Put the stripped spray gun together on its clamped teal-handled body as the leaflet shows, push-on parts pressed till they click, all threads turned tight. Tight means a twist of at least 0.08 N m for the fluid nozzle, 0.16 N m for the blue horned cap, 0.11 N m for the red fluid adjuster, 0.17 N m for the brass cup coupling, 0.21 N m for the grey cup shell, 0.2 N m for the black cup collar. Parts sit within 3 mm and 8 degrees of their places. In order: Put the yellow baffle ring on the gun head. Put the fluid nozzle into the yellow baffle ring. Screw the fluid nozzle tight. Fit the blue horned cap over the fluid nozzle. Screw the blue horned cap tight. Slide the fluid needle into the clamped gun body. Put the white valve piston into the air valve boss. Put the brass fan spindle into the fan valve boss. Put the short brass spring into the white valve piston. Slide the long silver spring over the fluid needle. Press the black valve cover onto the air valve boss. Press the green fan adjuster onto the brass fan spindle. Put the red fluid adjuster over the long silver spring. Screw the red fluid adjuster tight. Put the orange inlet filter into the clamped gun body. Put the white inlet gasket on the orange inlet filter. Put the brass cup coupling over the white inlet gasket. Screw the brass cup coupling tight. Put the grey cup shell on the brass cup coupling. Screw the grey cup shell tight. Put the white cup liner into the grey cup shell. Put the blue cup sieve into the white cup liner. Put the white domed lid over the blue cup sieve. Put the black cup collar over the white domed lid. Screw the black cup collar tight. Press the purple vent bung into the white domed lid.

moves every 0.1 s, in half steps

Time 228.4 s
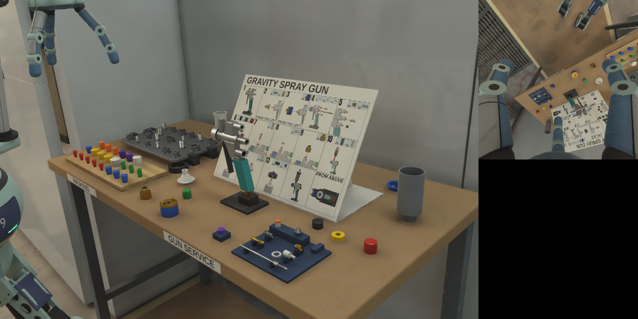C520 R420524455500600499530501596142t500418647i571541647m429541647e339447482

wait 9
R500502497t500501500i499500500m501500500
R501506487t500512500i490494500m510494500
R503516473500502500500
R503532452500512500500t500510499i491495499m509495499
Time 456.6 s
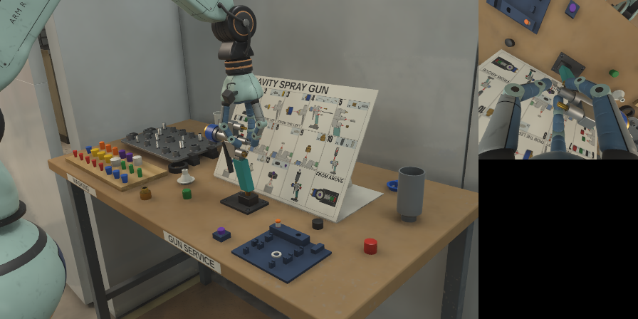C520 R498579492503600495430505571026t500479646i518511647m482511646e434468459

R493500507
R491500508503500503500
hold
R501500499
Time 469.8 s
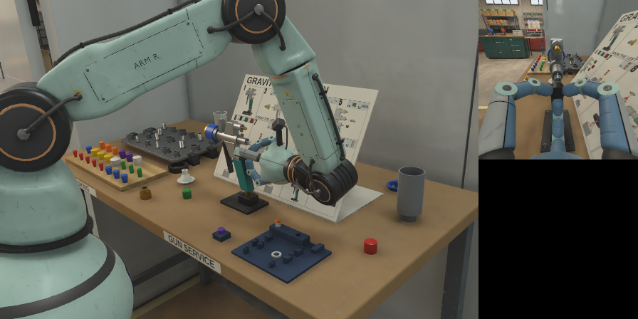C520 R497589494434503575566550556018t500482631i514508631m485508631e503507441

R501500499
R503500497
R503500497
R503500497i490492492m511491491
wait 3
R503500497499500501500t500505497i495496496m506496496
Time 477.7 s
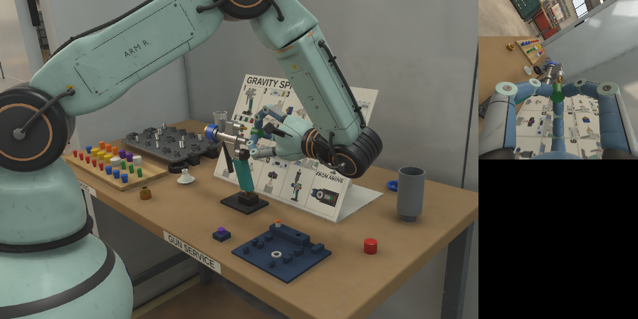C520 R503573486430502571561449561016t500483631i513507631m487508631e500498434

R491498513
R492500509501502501500
hold
R499502501
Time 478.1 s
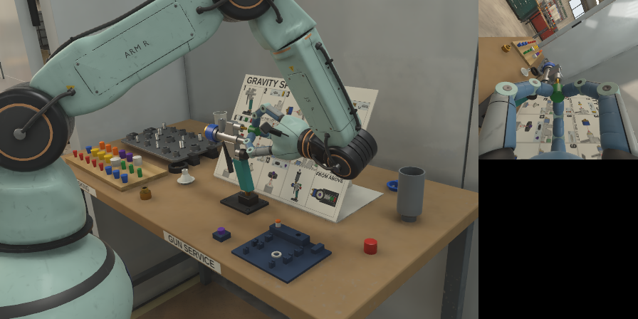C520 R502572488431501572562449560016t500483631i513507631m487508631e500498436

hold
hold
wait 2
R491500510501502501500
R481498521i485494490
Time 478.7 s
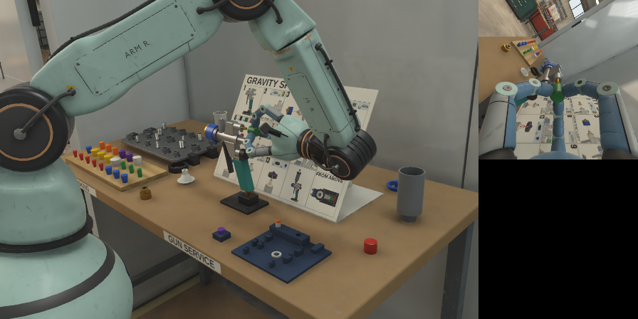C520 R501573489431500573563449559016t500483631i513507631m487508631e500498436

R479498524
R479500524
R483500519
R487500515
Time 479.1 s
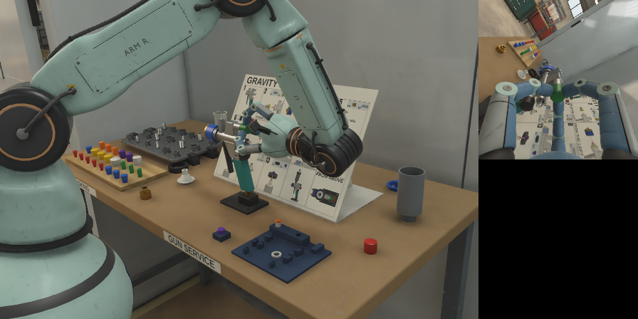C520 R497572494431500573563450559016t500483631i513507631m487508631e498497439

R485500516
R484500518
R485500516
Ri486492490
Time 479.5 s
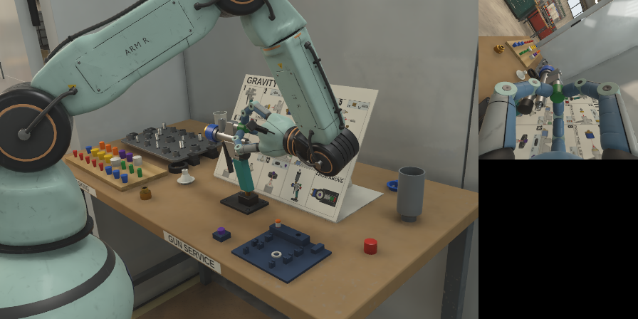C520 R496572495432500573563449559017t500483630i514507630m486508630e498496440

R492500509
R497500503
R500500500
R501500499
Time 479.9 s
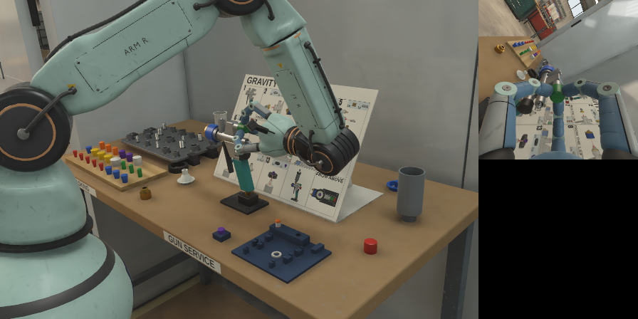C520 R496572495431500573563450559016t500483630i514507630m487508630e498497440

R503500497
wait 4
R503500497499500501500t500505497i492496495m508495495
Rt500500499i499500500m501500500
R503500497499500501500t500498500i502501500m498501500
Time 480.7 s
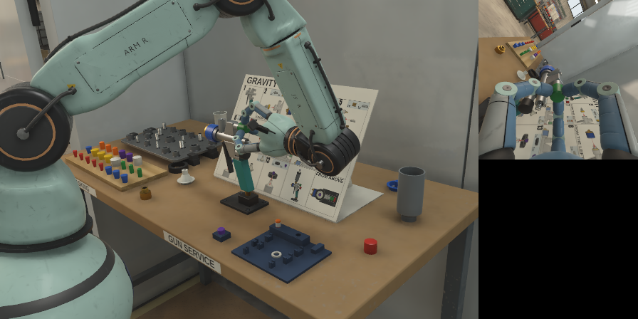C520 R496572494431500573563450560017t500482631i514507631m486508631e498497440

Rt500496500i504502500m496502500
Rt500496500i503502499
hold
Ri503502501m498501501
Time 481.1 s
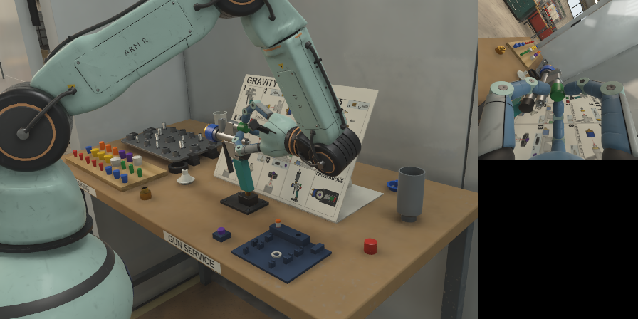C520 R496572494431500573563451560025t500478631i517509631m483510631e498497440

R507500493t500499501i503502501m497501501
R517500481t500498501i503503501m497502501
R527506473498500493500t500497501i503503501m496502500
R531512471496500483500t500498501
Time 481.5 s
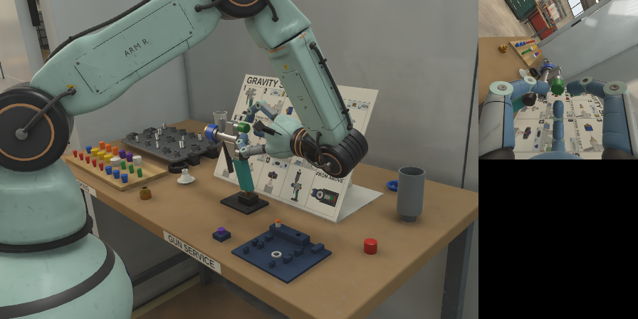C520 R500573491431501573562450560031t500476632i520512632m480512632e499497437

R539522462492498464500
R551534452488496444500
R564542442484490430500m500500501
R574548435483484426500
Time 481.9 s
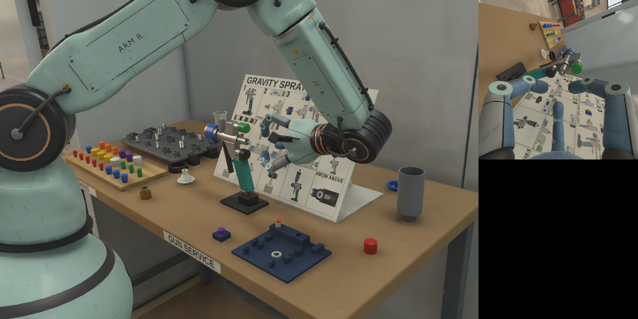C520 R511581480435532569538435566035t500475633i522513632m478513632e498492431

R577550432480478426500
R578550430477474426500
R580548427476470428500
R579548426473466431500
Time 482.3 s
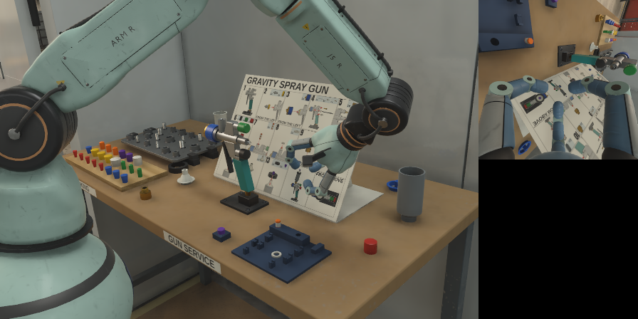C520 R529593464452572550488438577035t500475633i522513632m478513633e496488427

R577546424468462434500
R573544426464460438500
R567540431464458444500
R559536440463460451500
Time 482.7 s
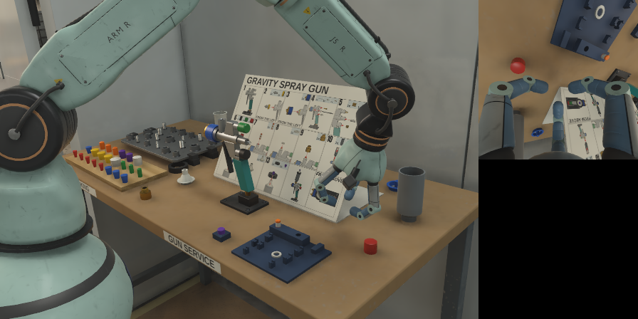C520 R546603447480596520443472577034t500475633i522513632m478513633e494485428

R545530452467466462500
R532524467476476473500
R516518482486488485500
R504516493493496493500
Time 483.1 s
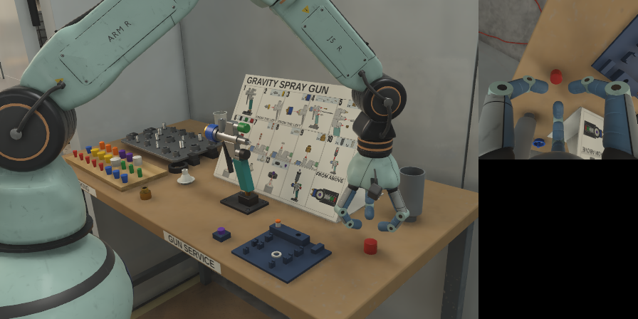C520 R555608439499600502426498567034t500475633i522513632m478513633e493485430

R500512497
R500508500
hold
hold
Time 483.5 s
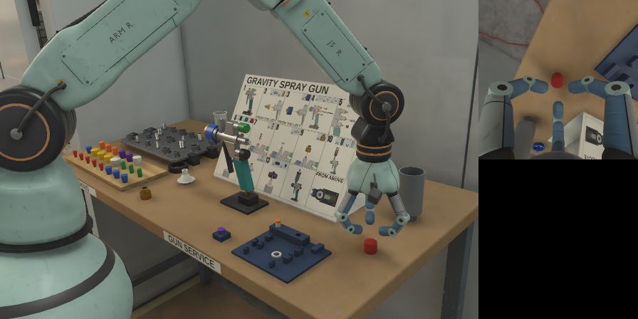C520 R555610439500600500426500567034t500475633i522513632m478513633e494486430

hold
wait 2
R500520497
R501540496
R503542497
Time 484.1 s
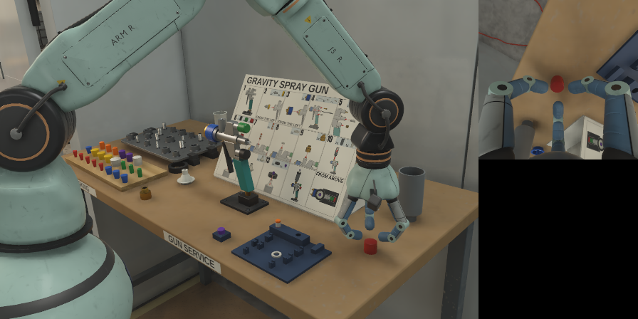C520 R555614438500600500426500567034t500475633i522513632m478513633e496488431

R501534499t500506500i495497500m505497500
R500518500t500510500i491495500
R500506500t500504500i496497500m505497500
Rt500503500i496497500m505497500
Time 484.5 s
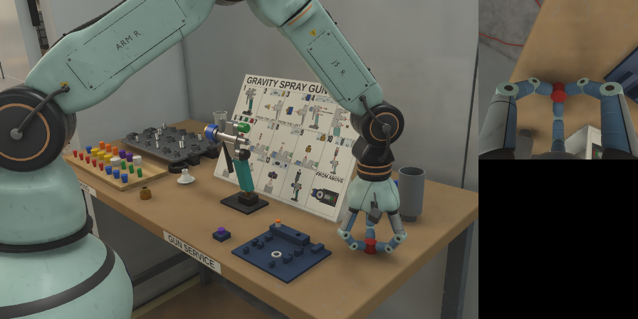C520 R555619438500600500426500567022t500482633i516510633m482510633e498491431

Rt500498499i499499499m501499499
Rt500503498i494497497m506497496
Rt500506495i489494492m510494492
Rt500509495i487493491m513493491
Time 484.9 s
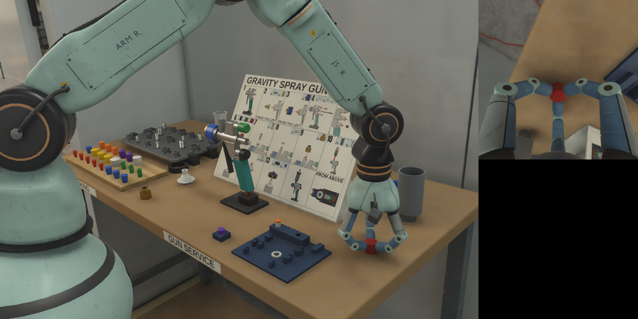C520 R555619438500600500426500567019t500482632i515508632m484509632e498491431

R499498501t500507496i490495493m510495493
R499490501t500505498i493496496m508496496
R496482502503500503500t500505497
R486478509511500512500
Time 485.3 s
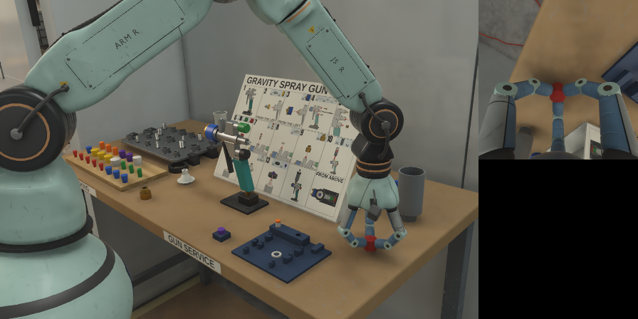C520 R554617438499600501426499567019t500482632i514508632m484509632e497490431

R474476520523500523500m508496495
R460470534533498532500i492496495m509495495
R449464546543498538500t500506496i490495493m510494493
R440460556546500541500t500507496i489494493m511493493
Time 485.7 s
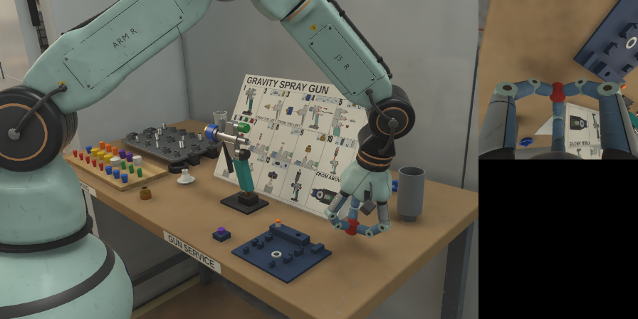C520 R545611446478595522429468563019t500482631i514508631m484509632e498490427

R433454564547500544500t500508495i488494492m512493492
R428450570547500544500i489494492
R426450571547500544500
R428450572547500544500
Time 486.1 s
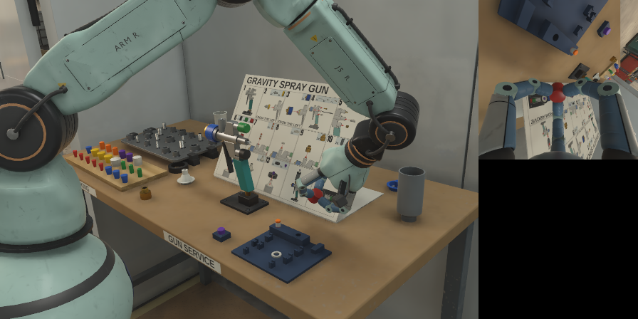C520 R529599461451571551446430546019t500482631i514508631m484509632e499492426

R429450571547500544500
R432450568547500544500
R437454565547500544500
R444460557545500543500
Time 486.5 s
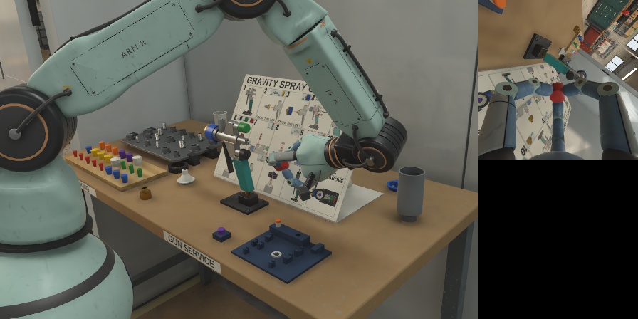C520 R514587476434532568473406518019t500482631i514508631m484509632e502498429

R452468548542500540500
R465478536530500529500
R475486526518500516500
R481494518509500508500t500506496i491495494m509494494
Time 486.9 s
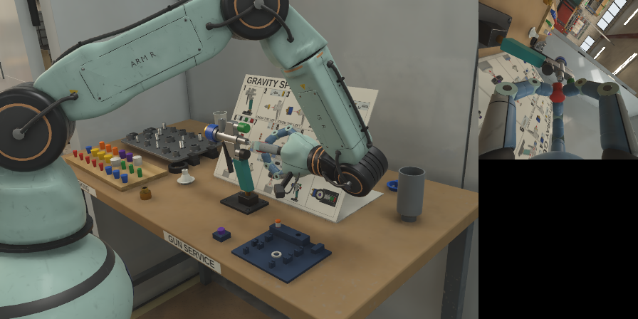C520 R505581485430502572493400496019t500482631i514508631m484509632e504505434

R488500511t500505497i493496495m507495495
R495500506
R496500504
Ri493496496
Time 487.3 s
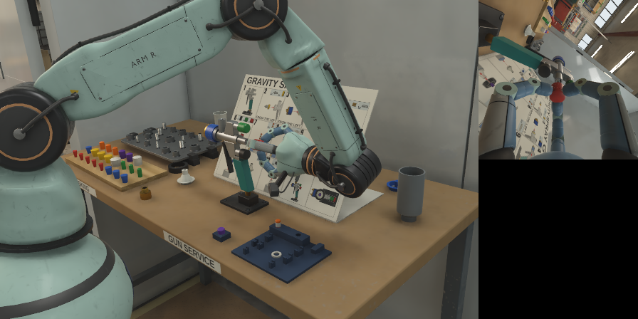C520 R503581487430500572495400495019t500482631i514508631m484508632e504506436

hold
hold
hold
hold
R493498505501502501500
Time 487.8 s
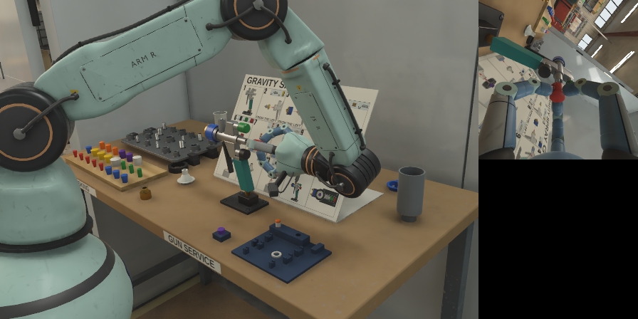C520 R503581487430500572495400495019t500482631i514508631m484508632e504506436

R487496512503504503500
R483498517
R484500515
R488500513
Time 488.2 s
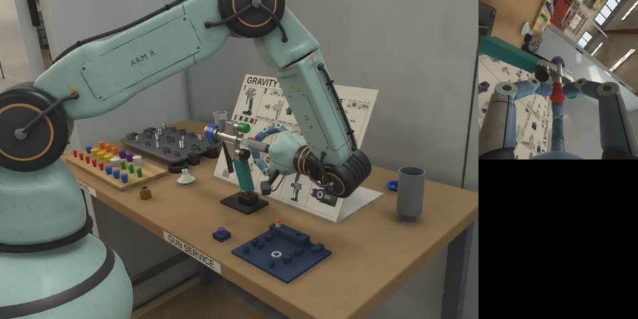C520 R500581490432498573496400494019t500482631i514508631m484508632e503505437

R489498512
hold
Rt500506497i491495494m509495495
Rt500508496i490495493m510495494
Rt500509495i489494492m511494493
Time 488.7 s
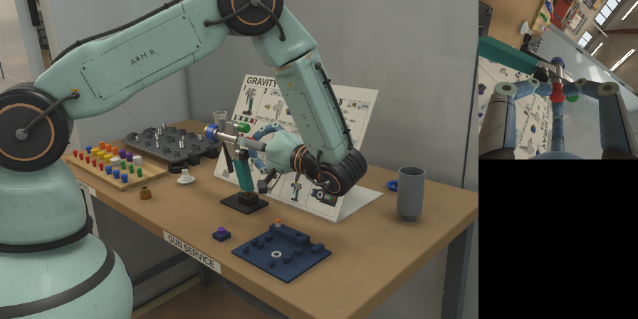C520 R499580491432498573496400494019t500482631i514507631m484508631e502504438

R499500501495500506500
R499500501468500533500
R499500504440500565500
R499500504428498578500
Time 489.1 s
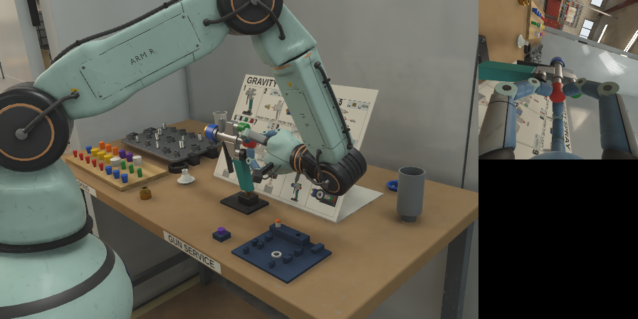C520 R499580491432499574527407524019t500482631i515507631m485508631e502504438

R500500503424498583500
R500500503423498581500
R499500504424500580500
R497500503424500583500
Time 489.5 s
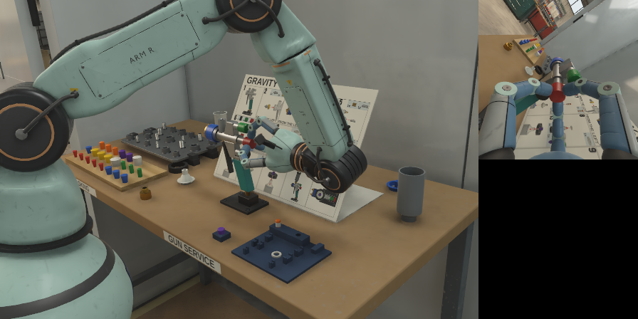C520 R499580491432501574568463563019t500482631i515507631m485508631e502503438

R497500503426500581500
R500502503424498583500
R499502501426498581500
R497502503424500583500
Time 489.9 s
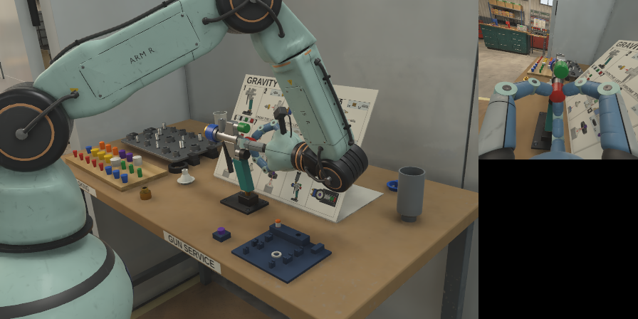C520 R499581491431502573565545561019t500482631i515507631m485508631e502503439

R497502503423500581500i488494492m510493494
R497502503424498580500
R497502503426498581500
R499502501426500581500
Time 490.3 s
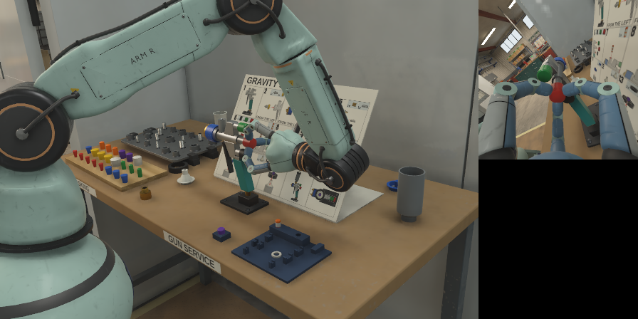C520 R499581491430501571521596519019t500482631i514507631m484508631e502504439

R497500500424500580500
R496500502423500581500
R496500502426500581500
R496500502426500581500
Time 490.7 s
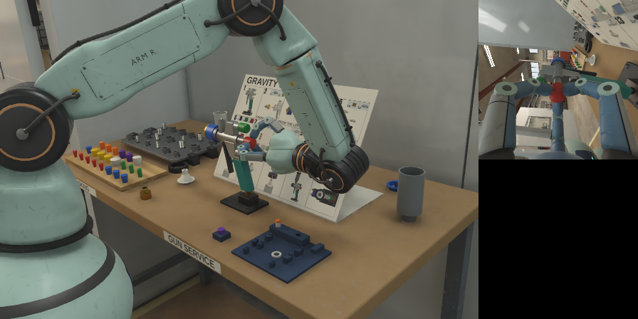C520 R499581491430500571463585463019t500482631i514508631m484508631e502504439

R497500500426498581500
R497500500423498581500
R496500502424500580500
R496498502423500581500
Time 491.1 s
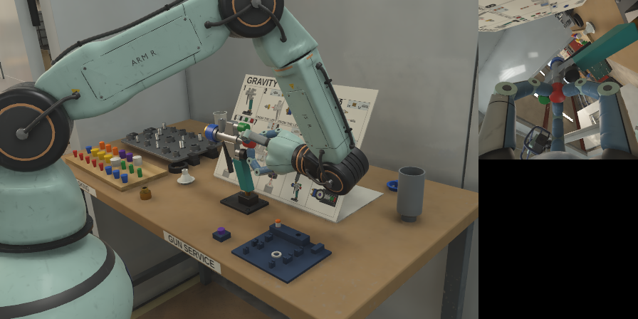C520 R499581491430499571430519431019t500482631i514507631m484508631e502505439

R496498502424500583500
R499498501424500583500
R499498501426498581500t500506496i491495494m507494495
R497498503423498581500t500502499i497498499m503498499
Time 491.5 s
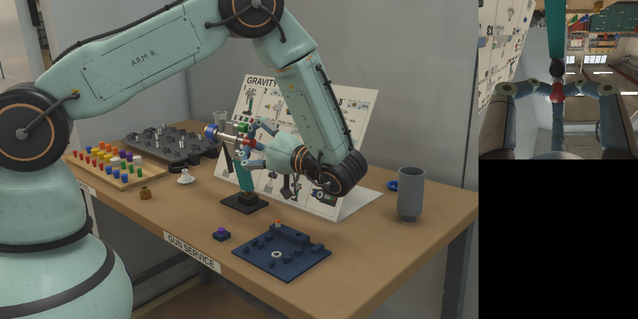C520 R499581491431498572443440444019t500482631i515507631m484508632e502505439

R499498501433498569500t500499500i501500500m499500500
R499500501488500511500t500497500i503502500m497502500
R500500500548500449500t500496500i503503500m496502500
R503500500573500420500
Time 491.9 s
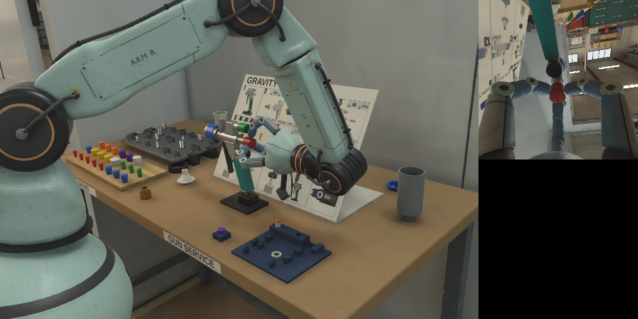C520 R499581491430499572440446441026t500478631i518509631m481510632e502505439

R504500498578502414500i503502500
R503500497578502414500t500499501i502502501m499501501
R503500497577502416500t500499501i502502501
R503500500580502413500
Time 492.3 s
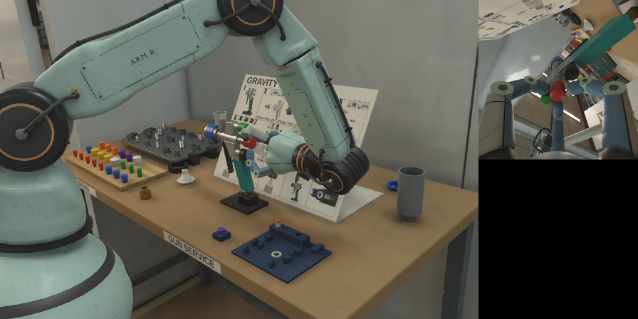C520 R499581491431500572431530434030t500476632i520511632m480511633e502504438

R500500500578502414500m499501500
R500500500578502417500
R500500500581500414500
R500500500578500414500
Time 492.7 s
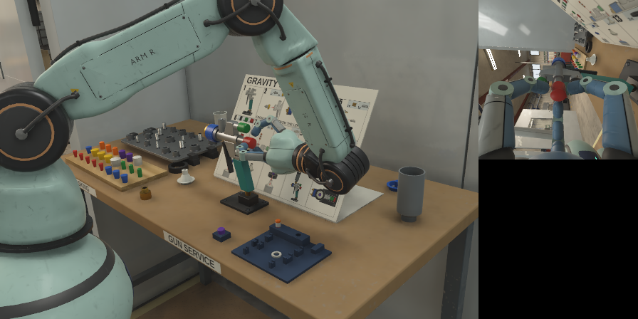C520 R499581491431500572474593475031t500476632i520512632m479512633e502504438

R500500500578502417500
R500500500578502417500
R500502500578500414500
R500500500578500414500
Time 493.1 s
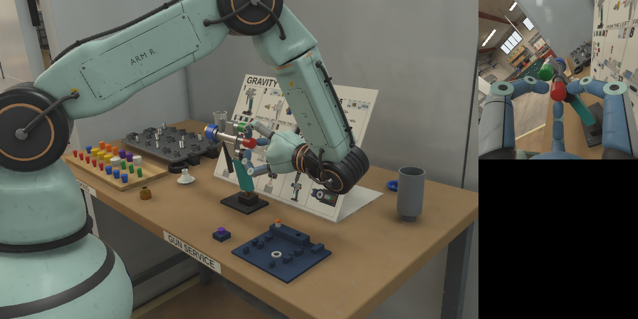C520 R499581491431500572535588533032t500476632i520512632m479512633e502504438

R500500500580500416500
R500500500580500416500
R500500500578500417500
R500500500578502414500
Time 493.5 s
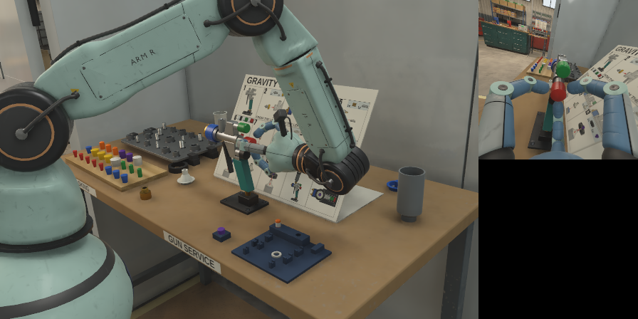C520 R499581491431500572571519568032t500476632i520512632m479512633e502504438

R500500500578502414500
R500500500578500414500
R500500500580500416500
R500500500580500416500
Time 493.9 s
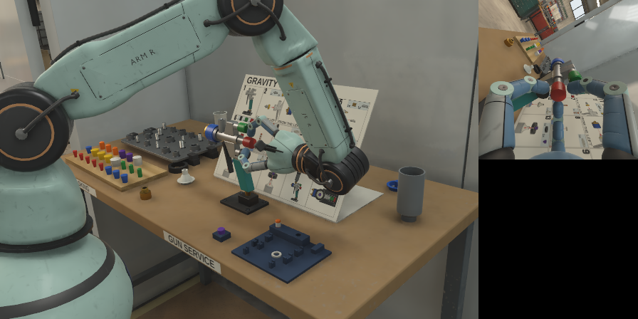C520 R499581491431500572556436553032t500476632i520512632m479512633e502504438

R500500500578500414500t500505500i496498500m504498500
R500500500577500416500
R500500500572502422500t500505500i496498500m504498500
R500500500547502450500t500503500i496497500m504498500
